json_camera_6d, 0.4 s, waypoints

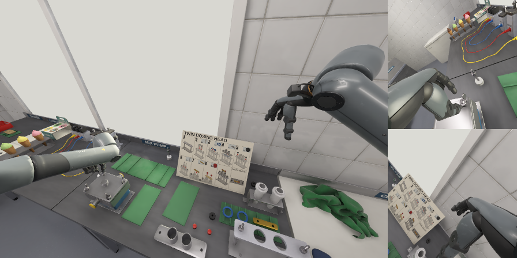R 293 -11 449, 0 84 55, 4 -55 83, 96, tips 17 -13 122, 29 106 123, 6 107 125, -18 107 121. L -503 218 683, 0 84 54, 99 -5 9, 12, tips 16 -27 124, 25 -66 125, 6 -44 75, -13 -41 66. Base. Camera 720, 0 -84 -55
{"right": {"position": [0.293, -0.011, 0.449], "rotation": [-0.999, -0.020, 0.030, 0.036, -0.549, 0.835], "gripper": 0.096, "thumb": [0.017, -0.013, 0.122], "index": [0.029, 0.106, 0.123], "middle": [0.006, 0.107, 0.125], "ring": [-0.018, 0.107, 0.121]}, "left": {"position": [-0.503, 0.218, 0.683], "rotation": [-0.102, -0.541, 0.835, 0.995, -0.052, 0.088], "gripper": 0.012, "thumb": [0.016, -0.027, 0.124], "index": [0.025, -0.066, 0.125], "middle": [0.006, -0.044, 0.075], "ring": [-0.013, -0.041, 0.066]}, "base": [0.000, 0.000, 0.000]}

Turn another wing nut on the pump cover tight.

{"right": {"position": [0.293, -0.011, 0.449], "rotation": [-0.999, -0.020, 0.030, 0.036, -0.549, 0.835], "gripper": 0.096, "thumb": [0.017, -0.013, 0.122], "index": [0.029, 0.106, 0.124], "middle": [0.006, 0.107, 0.125], "ring": [-0.018, 0.107, 0.121]}, "left": {"position": [-0.501, 0.236, 0.698], "rotation": [-0.073, -0.542, 0.837, 0.997, -0.036, 0.063], "gripper": 0.002, "thumb": [0.017, -0.030, 0.122], "index": [0.025, -0.061, 0.124], "middle": [0.006, -0.045, 0.075], "ring": [-0.013, -0.040, 0.066]}, "base": [0.000, 0.000, 0.000]}
